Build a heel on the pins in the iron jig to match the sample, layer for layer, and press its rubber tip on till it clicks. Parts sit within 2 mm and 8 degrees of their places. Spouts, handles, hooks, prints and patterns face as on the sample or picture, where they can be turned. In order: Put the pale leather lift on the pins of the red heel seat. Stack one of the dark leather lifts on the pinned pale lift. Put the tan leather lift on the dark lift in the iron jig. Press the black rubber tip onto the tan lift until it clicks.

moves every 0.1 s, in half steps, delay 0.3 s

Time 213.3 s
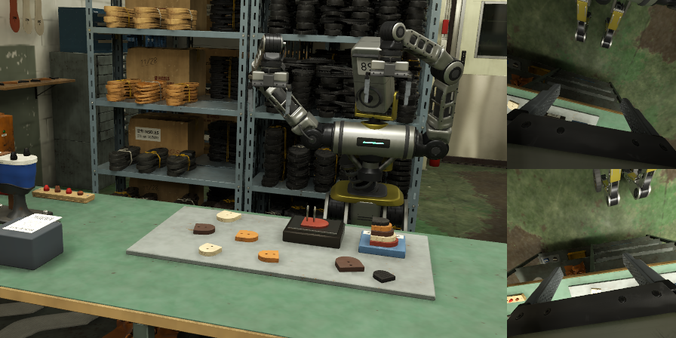C514 R515559682500600500598500479110e511534747 L606546666500600500598500479110e664519700

hold
B500500496
B500500486
B500500473
R498500502 B500500460
L498500500 B500500448
B500500439
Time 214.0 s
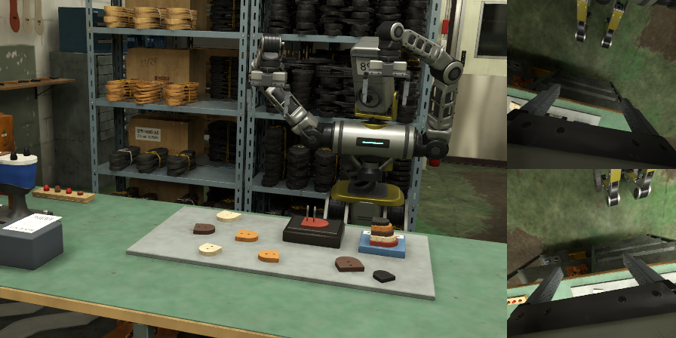C514 R514559685500600500597500476110e511534749 L604546667500600500597500476110e663519699

R500500502 L498500502 B500500432
B500500427
B500500425
B500500427
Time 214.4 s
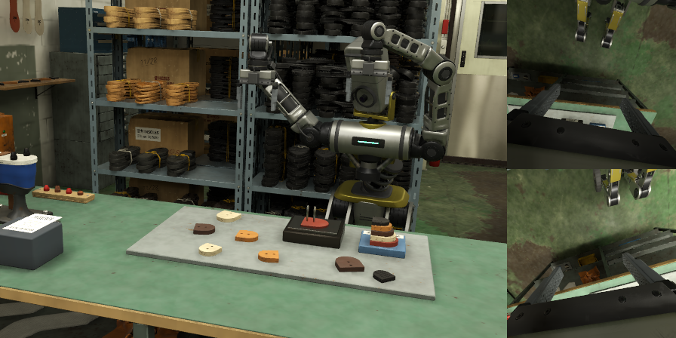C514 R504559703500600500592500460110e512534765 L590546670500600500592500460110e654519693

B500500430
B500500436
B500500445
B500500455
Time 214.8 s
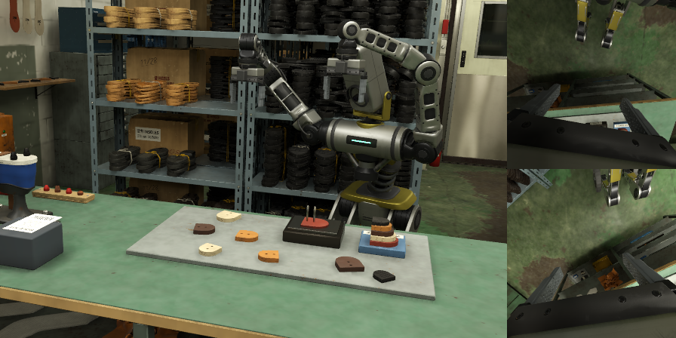C514 R496559731500600500581500441110e518534789 L573546679500600500581500441110e641519687

R500500498 B500500467
B500500481
L502500498 B501500493
R500500496 B507500500
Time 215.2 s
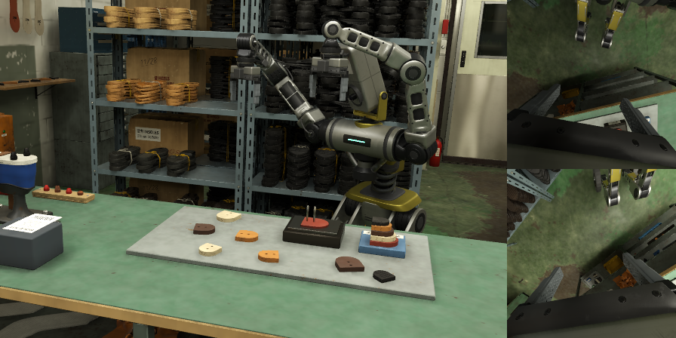C514 R495559749500600500571499430110e526534806 L563546687500600500571500430110e629519684

L500500498 B517500501
B529500500
B539500500
B548500500
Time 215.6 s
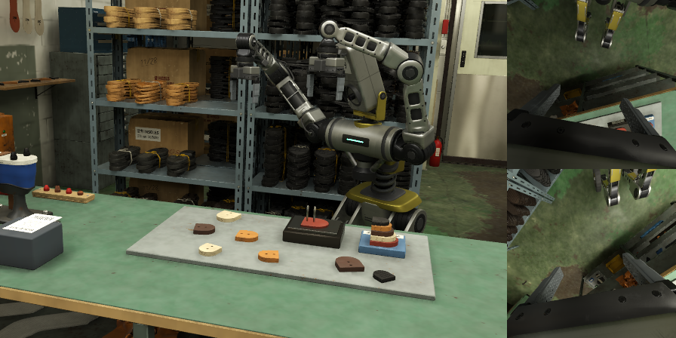C514 R494558751500600500569500427110e527534808 L560546688500600500569500427110e627519683

B555500500
B560500500
B564500500
B566500500
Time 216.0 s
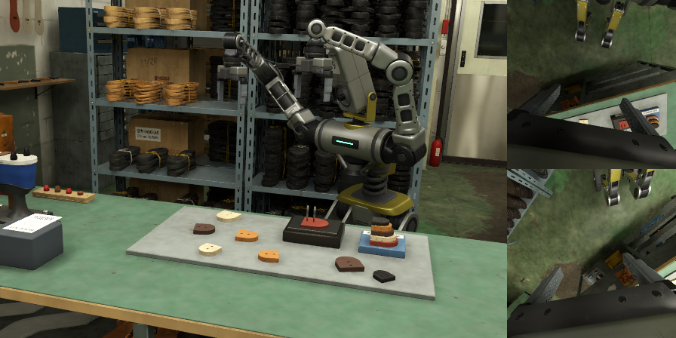C514 R481559739500600500569500427110e516534797 L547546675500600500569500427110e615519672

B566500500
B565500500
B562500500
B556500500
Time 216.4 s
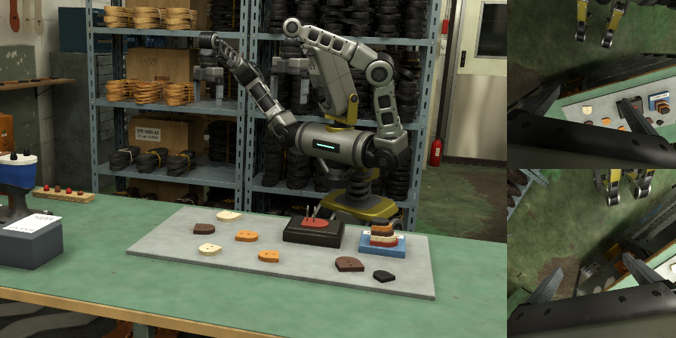C514 R460559719500600500569500427110e496534778 L526546655500600500569500427110e595519653

B549500500
R502498502 B541500500
B532500500
B522500500
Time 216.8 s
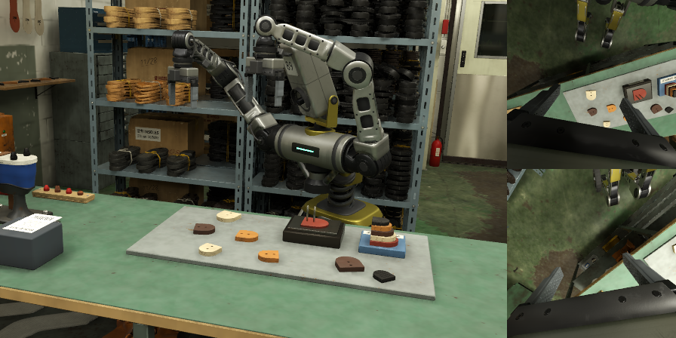C514 R441559701500600500569500427110e476534759 L507546637500600500569500427110e576519634

B511500500
hold
hold
hold
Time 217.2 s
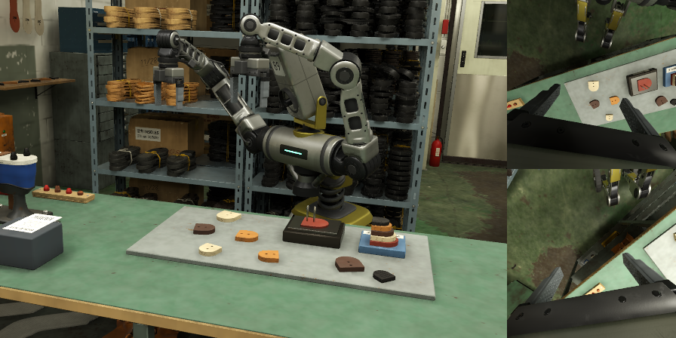C514 R432559692500600500569500427110e465534749 L498546628500600500569500427110e565519624

hold
hold
L500502500500500500466
L498514496500498500500e502504486
L495530489500496500500e501508470
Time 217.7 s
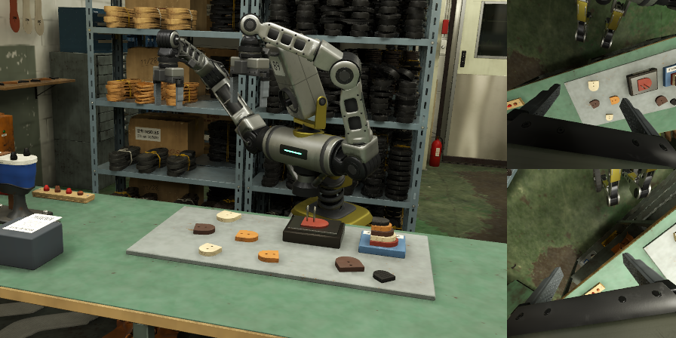C514 R432559692500600500569500427110e465534749 L498546628500600500569500427110e565519624

L488556477500492500500e501516452
L483580468500488500500e502518448
L480600462500484500500e501518454
L480610460500484500500e494526447
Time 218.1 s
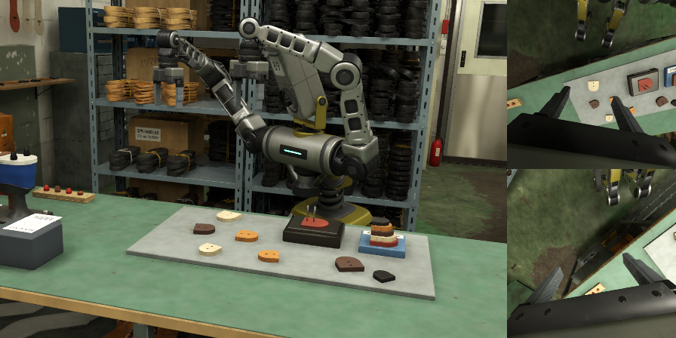C514 R432559692500600500569500427110e465534749 L497549627500600500570500428076e565520621

L479612457500484500500
L479612457500484500500
L480614462500484500500
L482614464500486500500e479528472
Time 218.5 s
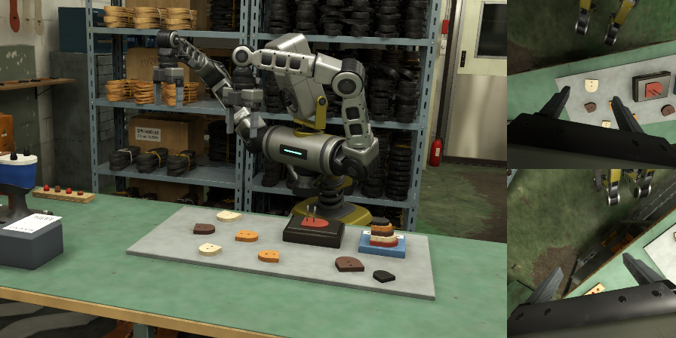C514 R432559692500600500569500427110e465534749 L493570620500600500577500436076e564524609

L483612468500488502500e476526479
L487604474500490502500e477534471
L494580483500492500500e481536468
L497556492e486528476
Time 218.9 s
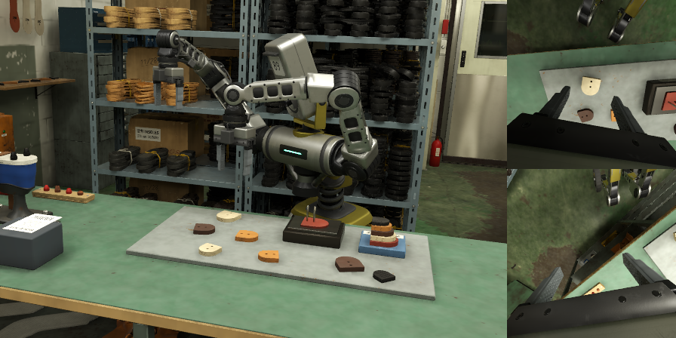C514 R432559692500600500569500427110e465534749 L489595611501600500584500446076e560531601

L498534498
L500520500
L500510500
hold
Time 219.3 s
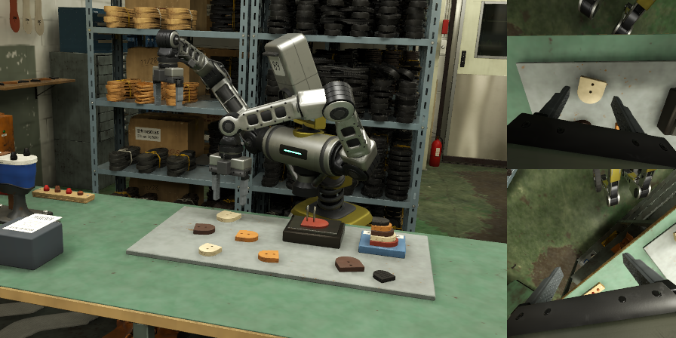C514 R432559692500600500569500427110e465534749 L487613607500600500587500451076e555538595

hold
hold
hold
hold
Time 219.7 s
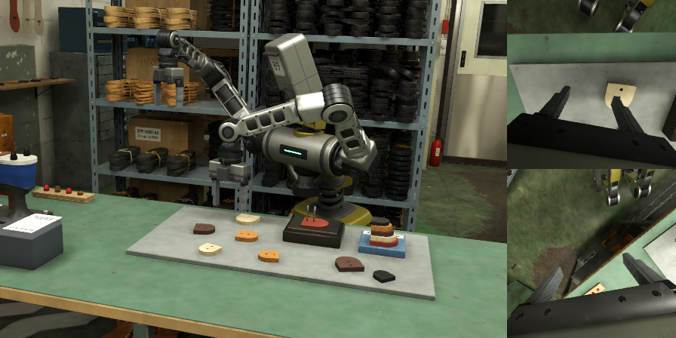C514 R432559692500600500569500427110e465534749 L487616607500600500587500451076e555539595

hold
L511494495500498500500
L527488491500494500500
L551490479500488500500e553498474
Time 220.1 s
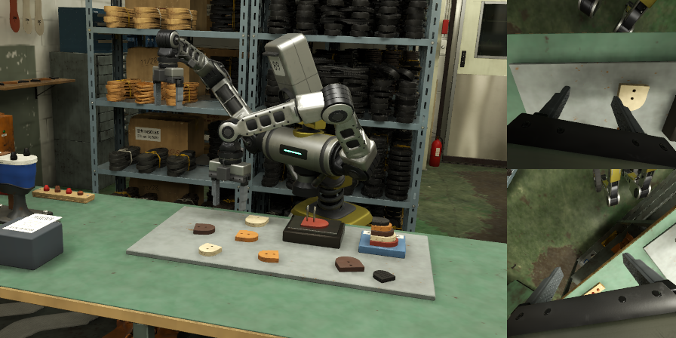C514 R432559692500600500569500427110e465534749 L487616607500600500587500451076e555539595

L567498473500484500500e568504465
L561504477500484500500e560508466
L542508484500488500500e541514472
L521512492e518514482
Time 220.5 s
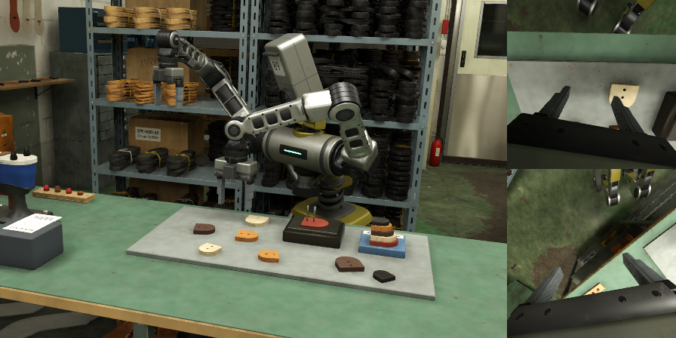C514 R432559692500600500569500427110e465534749 L493615605500600500589500455076e561538592

L506514497
L500510500
hold
hold
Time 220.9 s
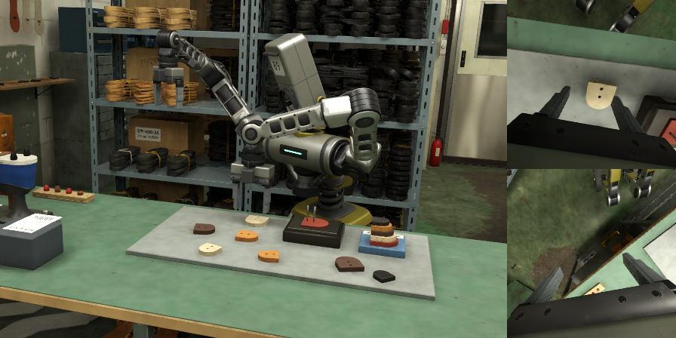C514 R432559692500600500569500427110e465534749 L503616601500600500593500463076e570541586

hold
hold
L513508495500496500500
L523516490500492500500e520512486
L521524490500492500500e517524478
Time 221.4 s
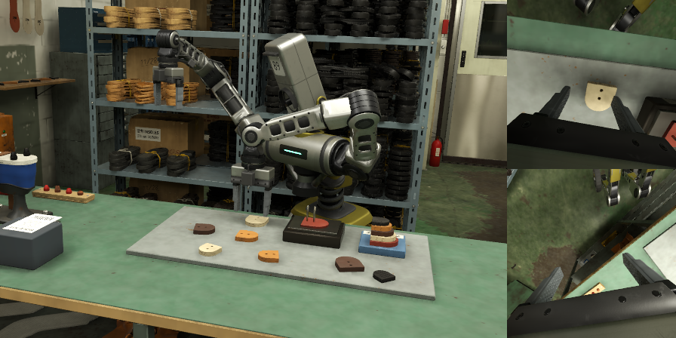C514 R432559692500600500569500427110e465534749 L503618601500600500593500462076e570541586

L513528495
L504520498500498500500
L502508500500498500460
L500502500500500500460
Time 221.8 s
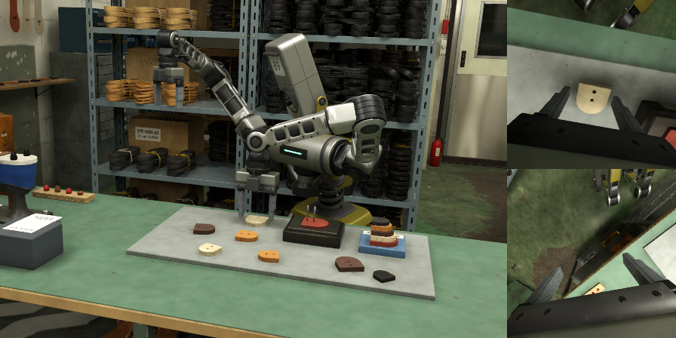C514 R432559692500600500569500427110e465534749 L506621599500600500594500467076e573544583

L500500500500500500460
L500500500500500500490
L500498500500500500490
L500484500500500500490
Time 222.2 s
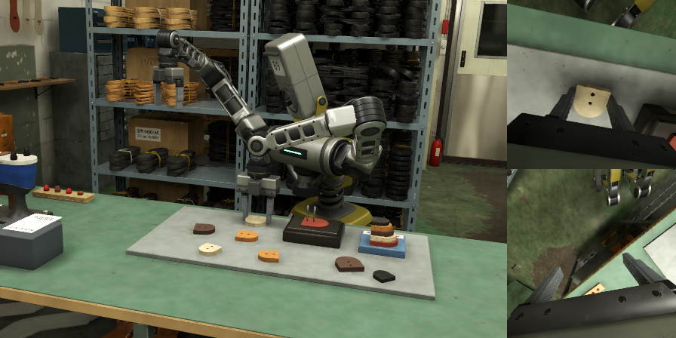C514 R432559692500600500569500427110e465534749 L507623599500600500595500468057e573545582

L502464498500498500500
L509434493500488500500
L518410486500474500500
L537408474500450500500
L554422464500428498500e566494503
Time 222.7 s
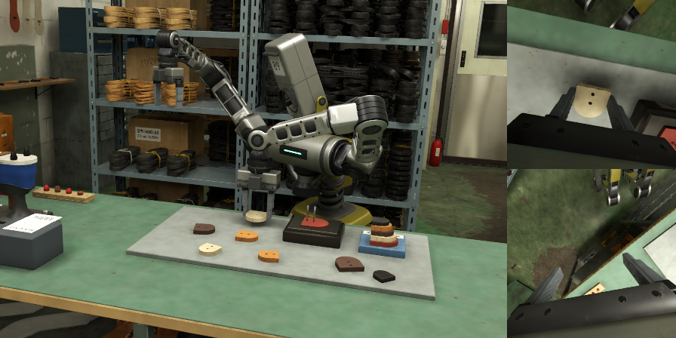C514 R432559692500600500569500427110e465534749 L507618599500600500595500469057e574544583

L563450455500414498500e570518488
L566476453500410500500e569534479
L566492453500410500500e568532485
L566498453500410498500e564536487
